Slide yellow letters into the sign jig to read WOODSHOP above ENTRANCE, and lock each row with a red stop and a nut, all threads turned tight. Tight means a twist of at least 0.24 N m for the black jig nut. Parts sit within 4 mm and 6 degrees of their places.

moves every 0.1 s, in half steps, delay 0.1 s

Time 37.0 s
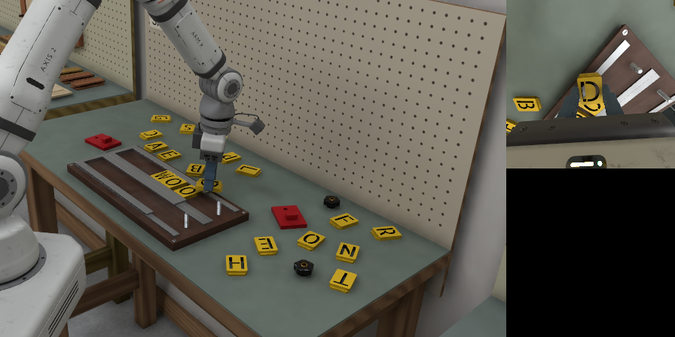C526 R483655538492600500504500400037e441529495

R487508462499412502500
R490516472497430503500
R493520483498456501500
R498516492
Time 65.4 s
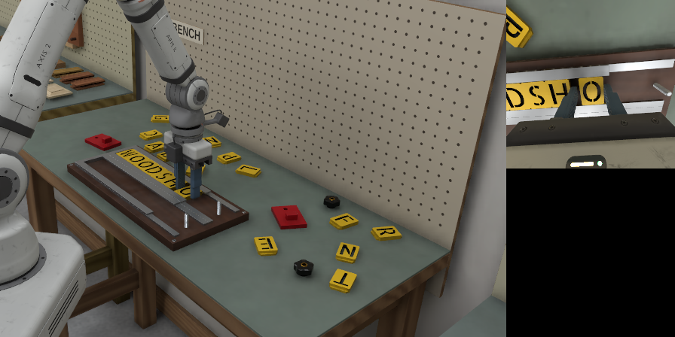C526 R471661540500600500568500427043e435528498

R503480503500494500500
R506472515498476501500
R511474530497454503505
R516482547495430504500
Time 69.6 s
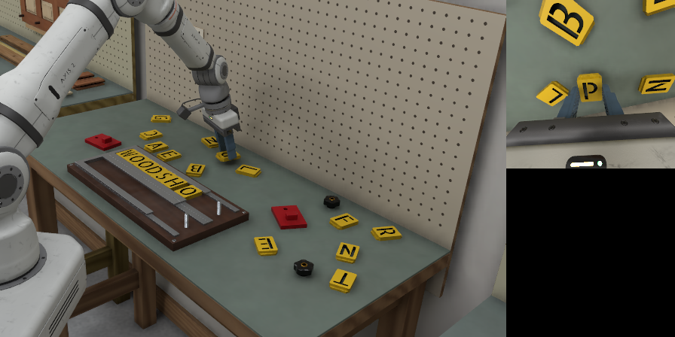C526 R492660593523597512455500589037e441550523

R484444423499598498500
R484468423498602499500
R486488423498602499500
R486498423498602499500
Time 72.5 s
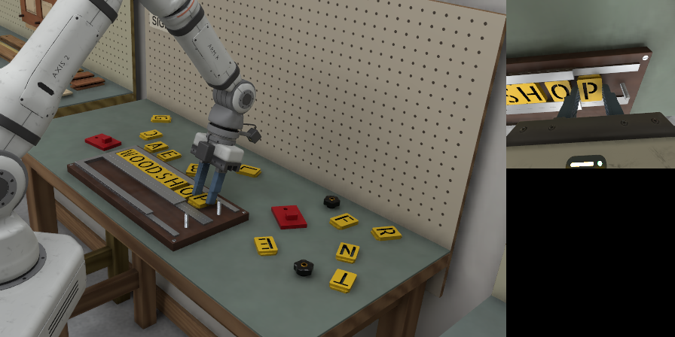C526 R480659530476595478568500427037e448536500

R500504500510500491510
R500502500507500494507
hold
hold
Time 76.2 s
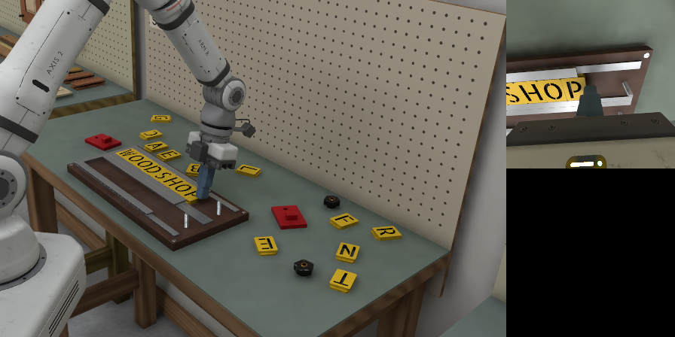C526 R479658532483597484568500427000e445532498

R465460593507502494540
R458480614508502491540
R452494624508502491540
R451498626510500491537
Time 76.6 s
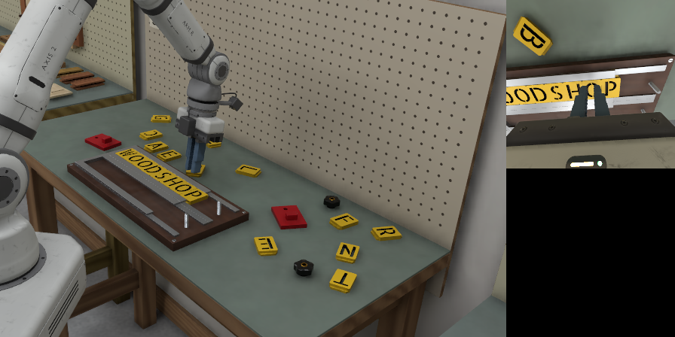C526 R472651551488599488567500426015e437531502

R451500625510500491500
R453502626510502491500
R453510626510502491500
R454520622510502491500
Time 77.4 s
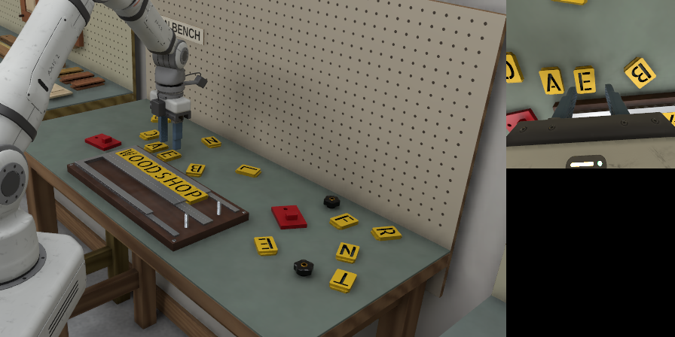C526 R455658596500600499567499425047e428544525

R499510504
hold
hold
hold
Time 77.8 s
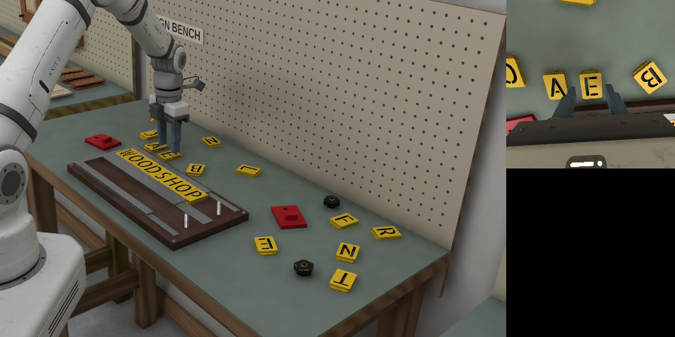C526 R454661597500600500567500425047e427547527

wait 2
R501504498
R501510496
R501520496
R499526498500498500494
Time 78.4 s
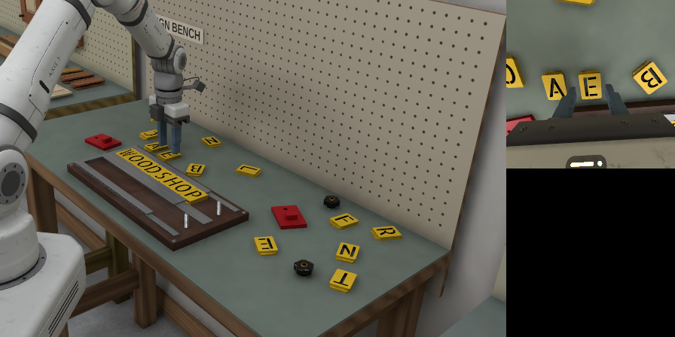C526 R454662597500600500567500425047e428547527

R500524500
R500516500500500500483
hold
hold
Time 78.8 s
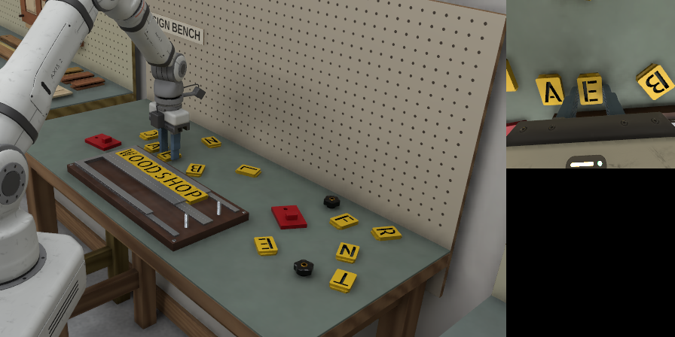C526 R454666597500600500567500426038e428549529

R500504500
R500502500500500500493
R499496498
R500482492
R505454467
R509430437499500502500
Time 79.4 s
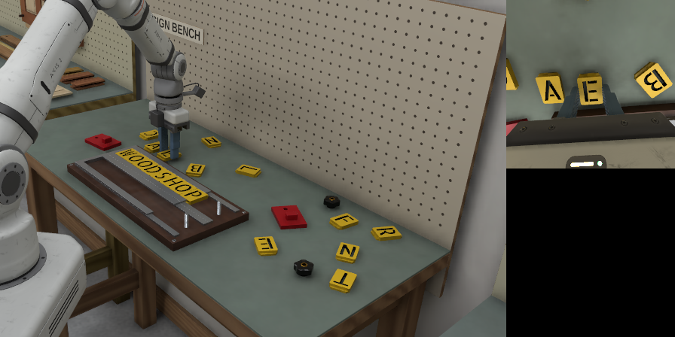C526 R454664596500600500567500426037e428548528

R512428403
R514442382497500503500
R517468372495500504500
R519486372495500504500
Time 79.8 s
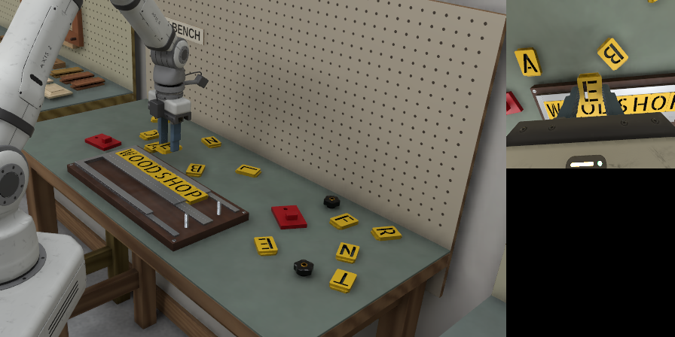C526 R457651576498600499567501426037e427535514

R519498370495498504500
R517500370495498504500
R516500368495500504500
R517502370495500504500
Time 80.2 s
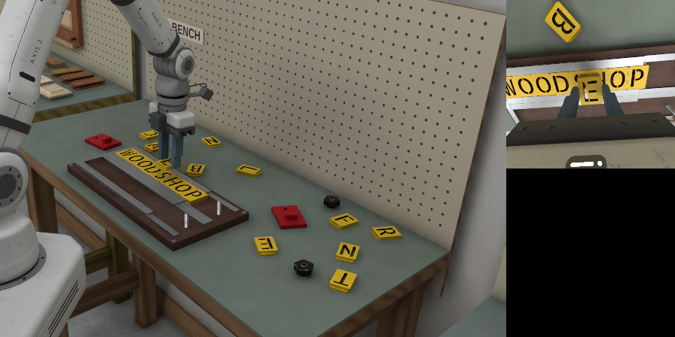C526 R460650550495600497568501426037e428526499

R517506370
R518514374497500503500
R515530392495500504500
R511542416
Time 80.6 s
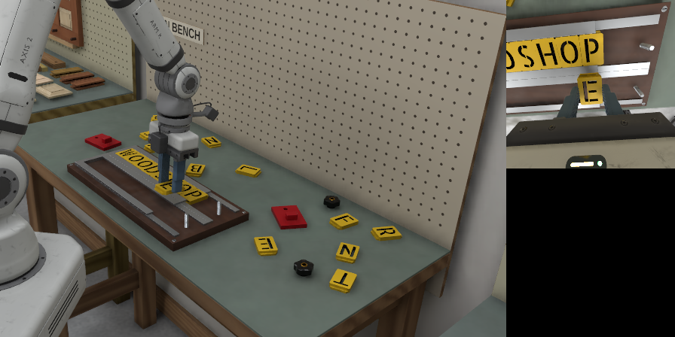C526 R464652525493600495567501426037e428521487

R507538452
R504524478
hold
R500504500
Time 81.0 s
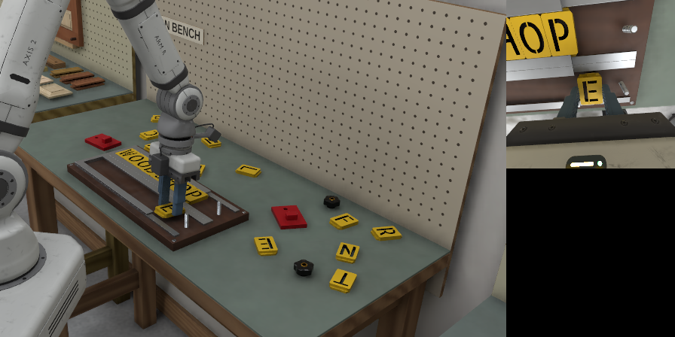C526 R465659516492599493568500426037e432522486

hold
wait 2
R501504502
R501506502
R503506503
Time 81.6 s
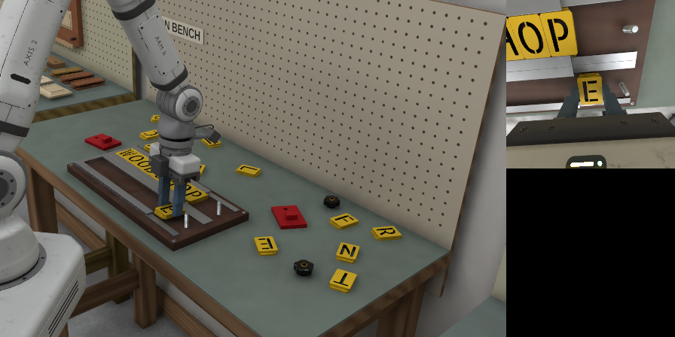C526 R465659516492599493568500426037e433522486

R503504503501500498500
R503504503505500494500
R502504501510500491500
R502504501511500488500
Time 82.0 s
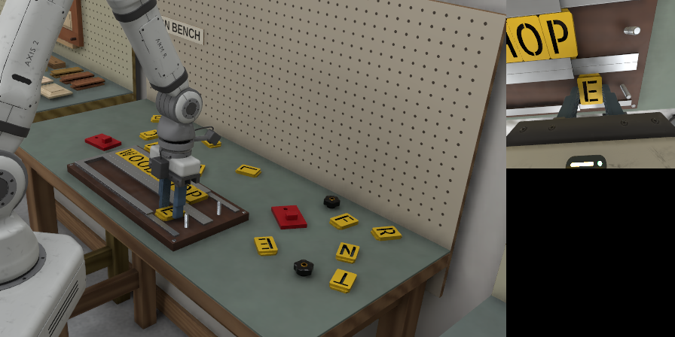C526 R465660516493600494568500426037e433522487

R500504500509500489510
R500502500504500493506
R500502500501500498500
hold
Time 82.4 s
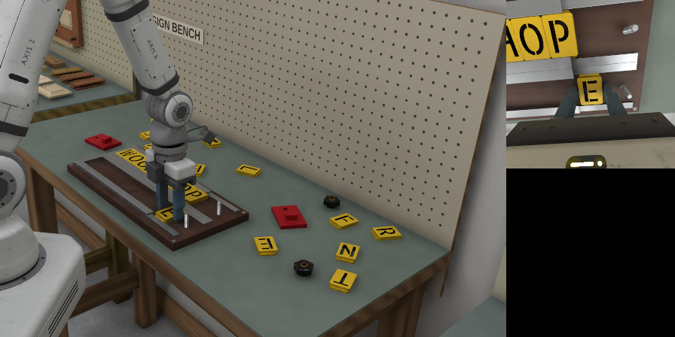C526 R465661516500600500567500426047e431521485

R500500500
hold
hold
R489500512
R476500526
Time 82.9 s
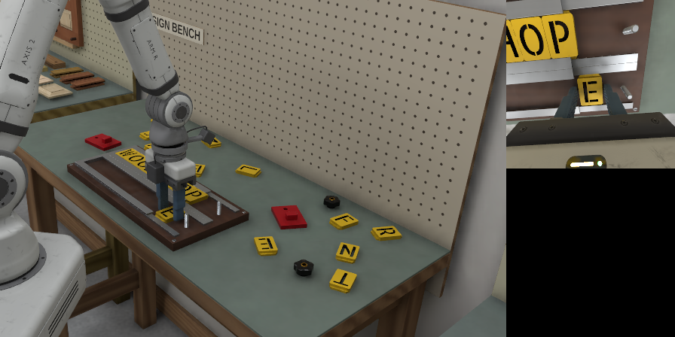C526 R465661516500600500567500426043e432521485

R464500540
R460498543
R465498537
R475498528
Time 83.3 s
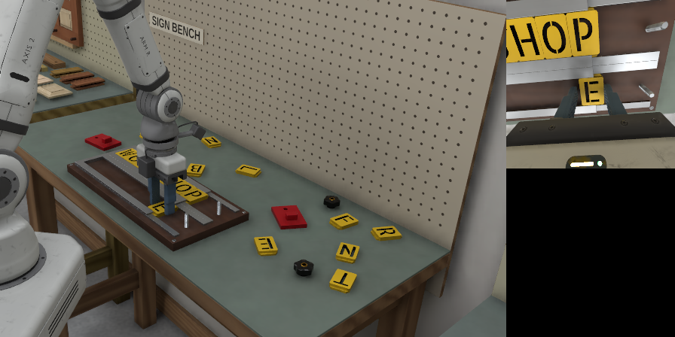C526 R459661523500600500567500426043e429521488

R487490514
R502478501502506501500
R530460489502524499500
R559450481500544500505
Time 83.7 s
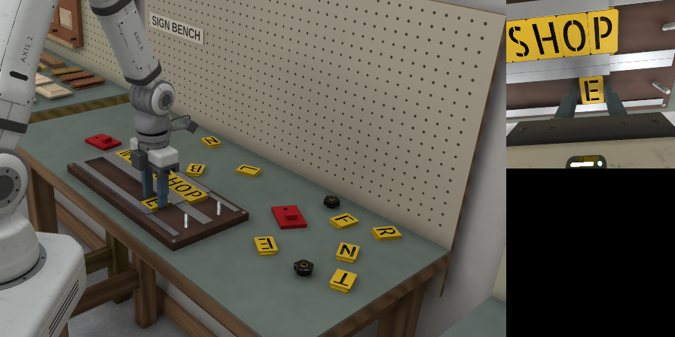C526 R456659526500600500567500425043e426521488

R588462473500566500500
R607480467501582502500
R618496462501590502500
R621498463500592500500
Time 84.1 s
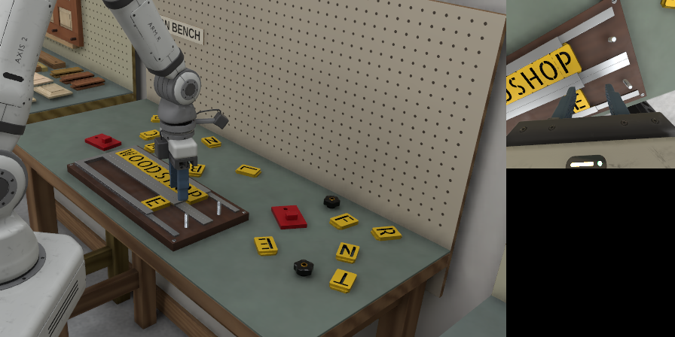C526 R471652521500600501531501405048e429520482

R618500462500592500500
R618500462500592500500
R620502461500592500500
R620500461498590499500
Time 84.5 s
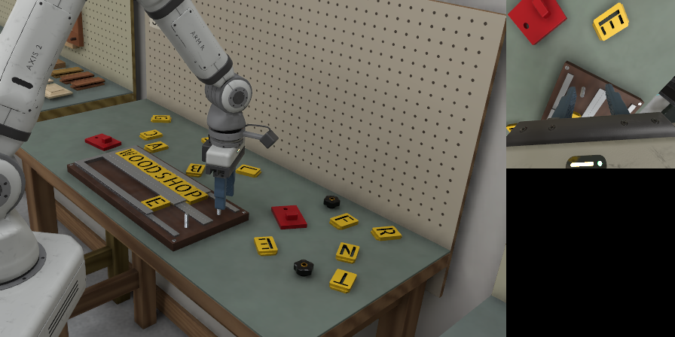C526 R495652514500600501467501405048e442524481

R618500462498590499500
R619500464500592500500
R619500464502592499500
R619500464499592498500
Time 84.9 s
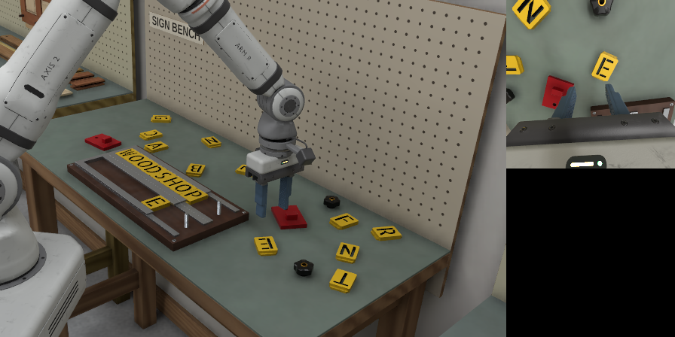C526 R519652506499600500417499444048e455531479

R618508462499590498500
R614518463500588500500
R599534467502578499500
R578542475499562498500
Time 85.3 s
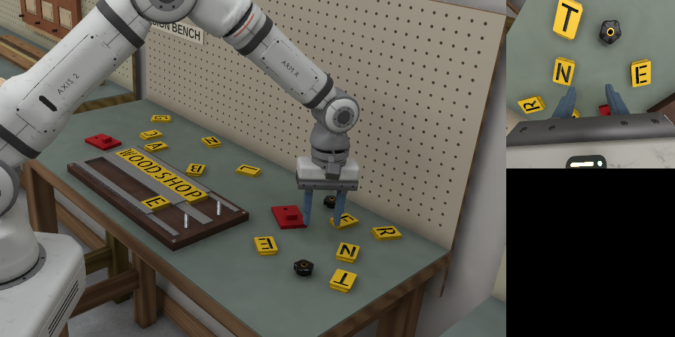C526 R543653499499600500400499503048e469542477

R544538487499536498500
R520524496
hold
R500502500499500498500
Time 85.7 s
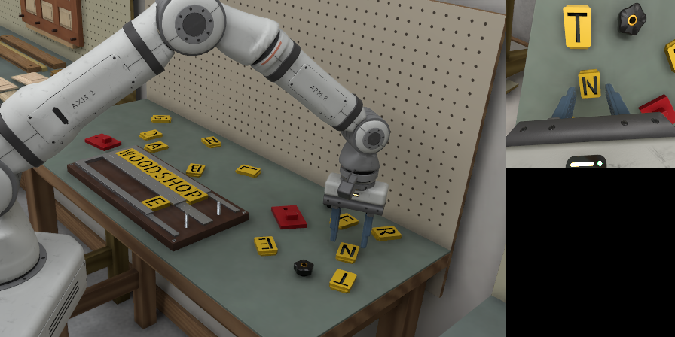C526 R554660495500600500405500532048e478552476

hold
hold
hold
R501504502
R501510502
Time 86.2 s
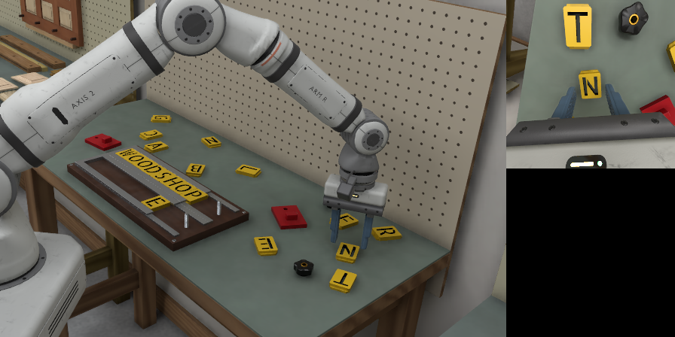C526 R554661495500600500405500532048e478552476

R501522502
R500526500500500500493
R500524500
R500516500500502500483
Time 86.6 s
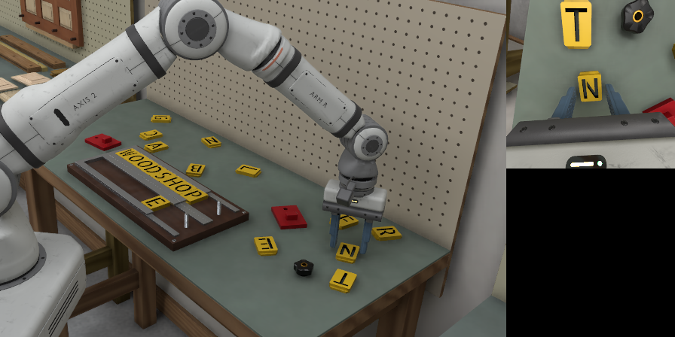C526 R554664496500600500405500532048e479554476

hold
hold
hold
R498504501500498500492
R488498503500490500500
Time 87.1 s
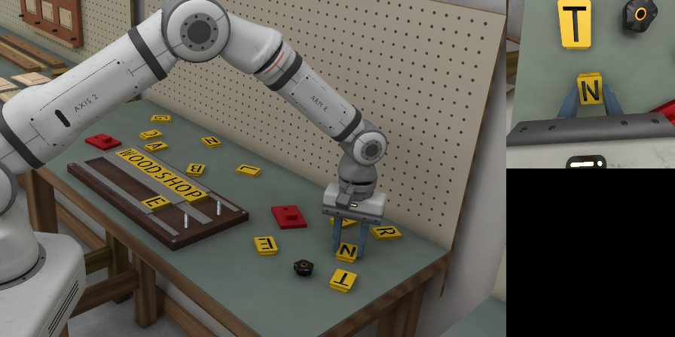C526 R554666496500600500406500533037e480554477

R473484506502478499500
R441454513502452499500
R414428519502426499500
R393428525502408501500
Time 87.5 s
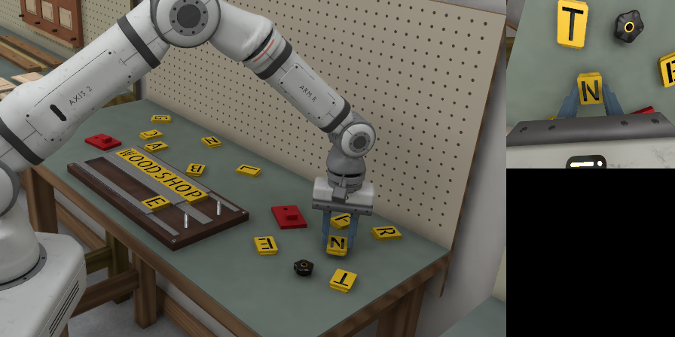C526 R546660497501600501401501510037e475549476

R383444527503402503500
R381468528503400503500
R381486528503400503500
R381498528501400504500
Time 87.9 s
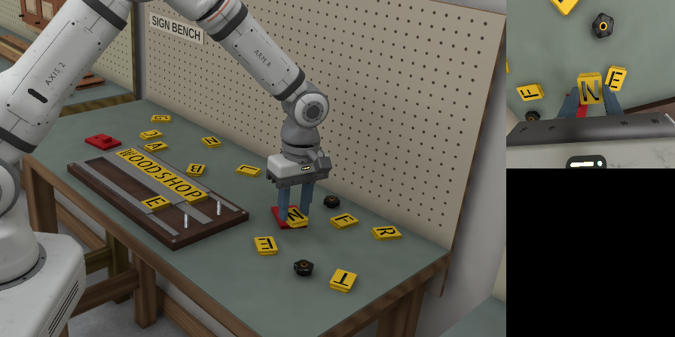C526 R523651503499600503416501446037e459533476

R383500527501400504500
R381500528501400504500
R381500526502400506500
R383500527500400506500
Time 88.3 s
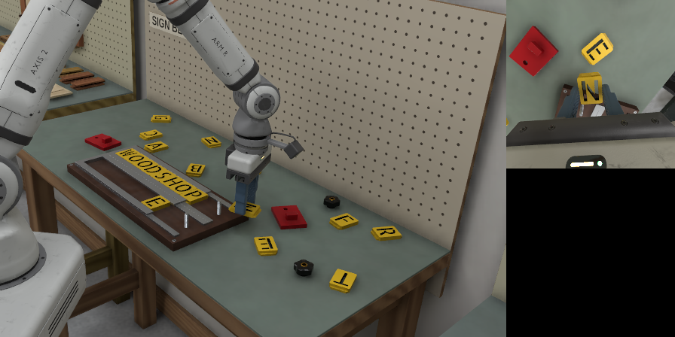C526 R499651508495600502470500405037e446526478

R383500527499400504500
R383504527499400504500
R387512526499404504500
R409528522497422505500
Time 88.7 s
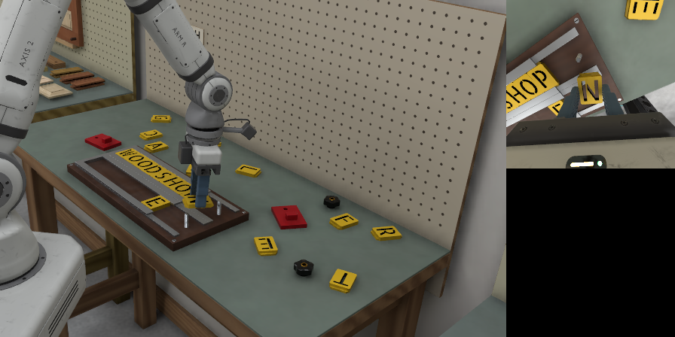C526 R476651513492600497538500408037e435521480

R434542515499444502500
R467540507499468502500
R488526503
R498512501
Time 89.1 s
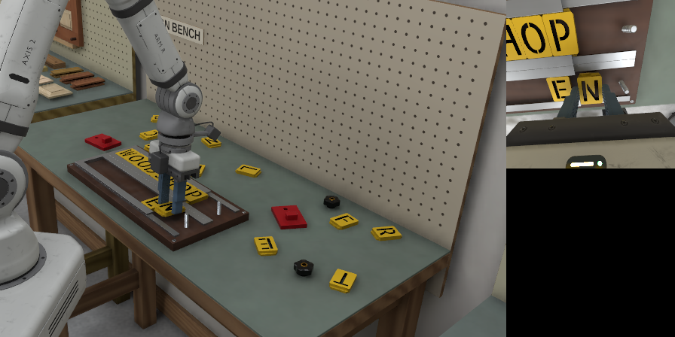C526 R464658516492599492568500427037e432521485

R500504500
hold
hold
R502502499
R502504499
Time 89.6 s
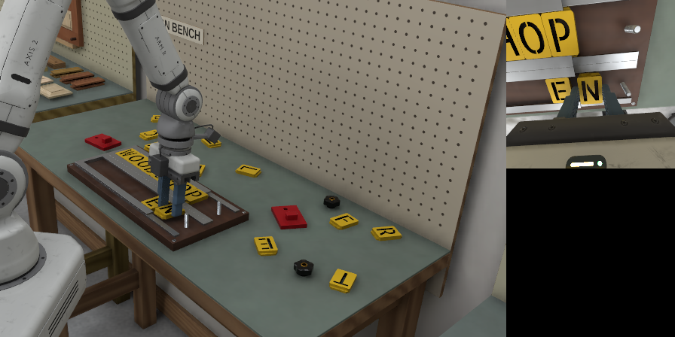C526 R464659516492599493568500426037e433522486

R504504501502500499500
R505502503503500497500
R502502501505500494500
R502502501507500490500
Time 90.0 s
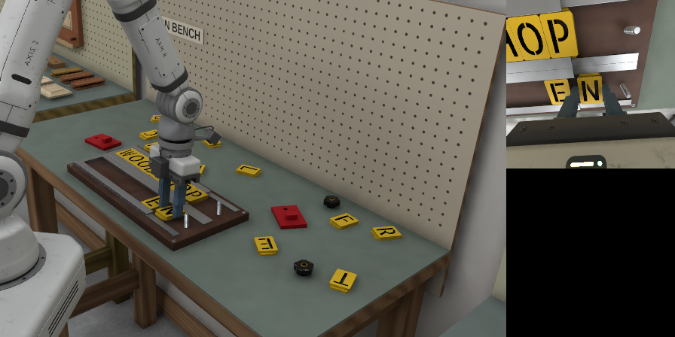C526 R465660516493600494568500426037e433522487

R502504501509500489500
R500504500509500489510
R500502500507500494506
hold
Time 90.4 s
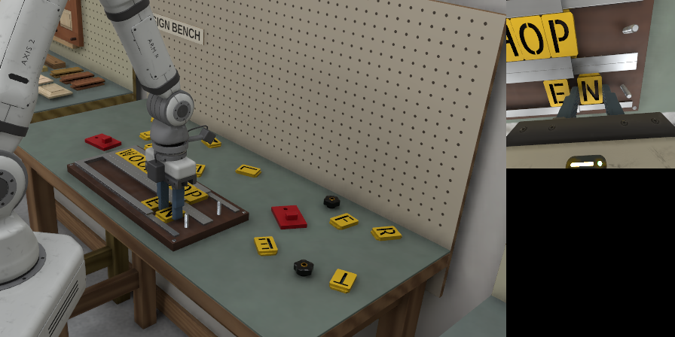C526 R465661516500600500568500426042e432521485

hold
R500500500
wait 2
R489500512
R478500525
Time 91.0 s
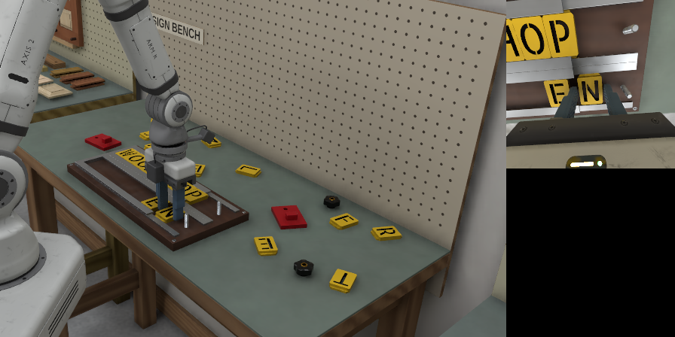C526 R465661516500600500568500426043e431521485

R465500539
R460500543
R465500537
R475498528
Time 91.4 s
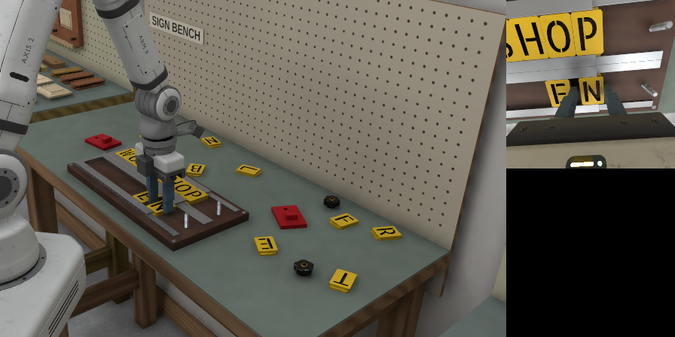C526 R458661524500600500568500426043e428521488

R487490514500502500500
R502478501500506500500
R529460483502524499500
R555452467502546501505
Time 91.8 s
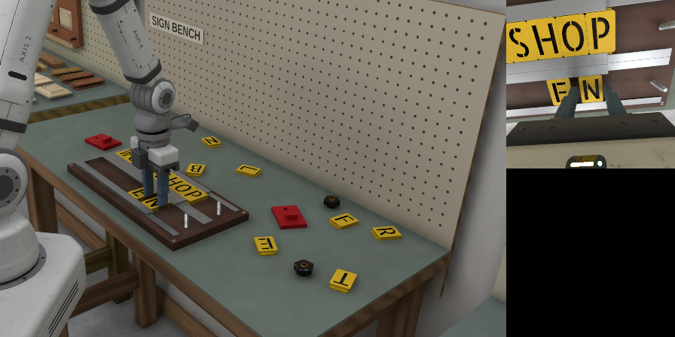C526 R456658526501600500565499424043e426521488

R584464451501570502500
R602482442500586500500
R612496434498594501500
R614500432500594500500
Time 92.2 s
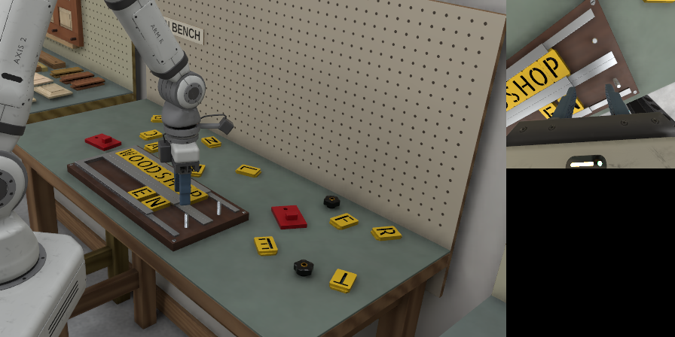C526 R474652516500600501521500402048e428519481

R614502432500594500500
R614500434500596500500
R614500434498596501500
R612500434498596501500
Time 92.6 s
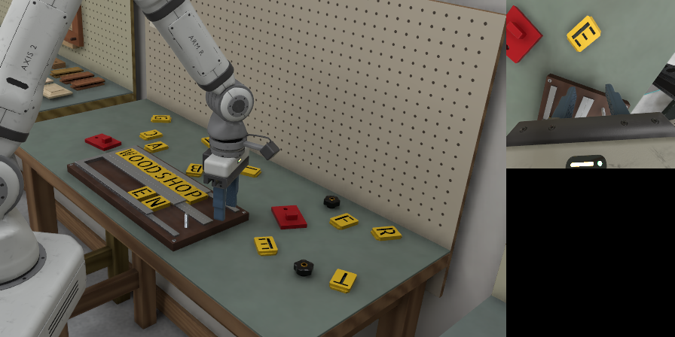C526 R496652503499600501456500410048e440522476

R612502434498596499500
R614502434499596498500
R614502434499596498500
R614502434500594500500
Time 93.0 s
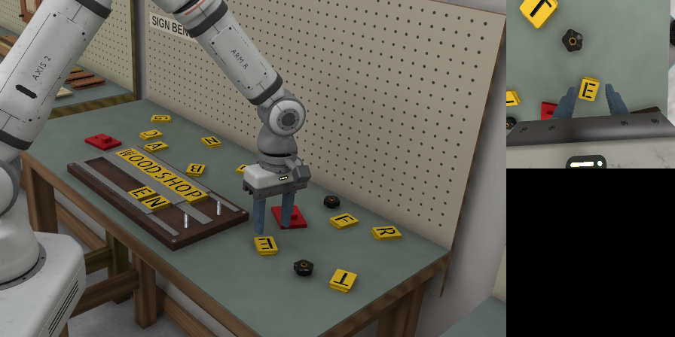C526 R518652490499600500410500456048e452528472

R613508436500594500500
R609518437499592498500
R595534446499580498500
R575544456499562498500
